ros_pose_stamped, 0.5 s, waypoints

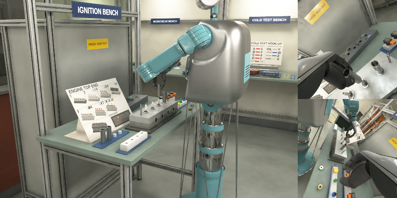R 268 -400 264, 0 0 -100, 50 87 0, 22, tips 15 28 124, 24 65 126, 7 66 125. L 364 -23 209, 1 -2 -100, -100 0 -1, 17, tips 15 -29 124, 24 -61 126, 6 -60 125. Base. Camera -393 1513 572, 46 -85 -25, -88 -48 0
right_pose: {position: {x: 0.2677, y: -0.3999, z: 0.2638}, orientation: {x: -0.258, y: -0.966, z: 0.000, w: 0.001}}
right_gripper: {position: 0.0222}
right_thumb: {thumb_x: 0.0146, thumb_y: 0.0282, thumb_z: 0.1242}
right_index: {index_x: 0.0235, index_y: 0.0650, index_z: 0.1257}
right_middle: {middle_x: 0.0065, middle_y: 0.0657, middle_z: 0.1249}
left_pose: {position: {x: 0.3642, y: -0.0229, z: 0.2088}, orientation: {x: 0.705, y: -0.709, z: 0.011, w: 0.005}}
left_gripper: {position: 0.0170}
left_thumb: {thumb_x: 0.0147, thumb_y: -0.0285, thumb_z: 0.1242}
left_index: {index_x: 0.0244, index_y: -0.0609, index_z: 0.1262}
left_middle: {middle_x: 0.0061, middle_y: -0.0601, middle_z: 0.1249}
base: {forward: 0.0000, left: 0.0000, turn_left: 0.000}

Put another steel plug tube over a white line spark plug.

right_pose: {position: {x: 0.2677, y: -0.3999, z: 0.2642}, orientation: {x: -0.258, y: -0.966, z: 0.000, w: 0.001}}
right_gripper: {position: 0.0220}
right_thumb: {thumb_x: 0.0143, thumb_y: 0.0285, thumb_z: 0.1248}
right_middle: {middle_x: 0.0067, middle_y: 0.0662, middle_z: 0.1251}
left_pose: {position: {x: 0.3645, y: -0.0223, z: 0.1593}, orientation: {x: 0.705, y: -0.709, z: 0.014, w: 0.006}}
left_gripper: {position: 0.0020}
left_thumb: {thumb_x: 0.0187, thumb_y: -0.0455, thumb_z: 0.1192}
left_index: {index_x: 0.0214, index_y: -0.0489, index_z: 0.1212}
left_middle: {middle_x: 0.0055, middle_y: -0.0542, middle_z: 0.1221}
base: {forward: -0.0001, left: 0.0000, turn_left: 0.000}
